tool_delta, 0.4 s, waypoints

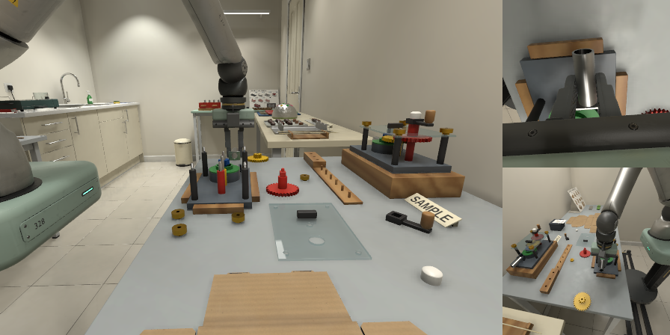R -49 163 719, 0 100 0, 100 0 3, 21. Base. Camera 1029, 0 28 96, 100 1 0

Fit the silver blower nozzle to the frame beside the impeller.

R501500510500500500479 B500500500
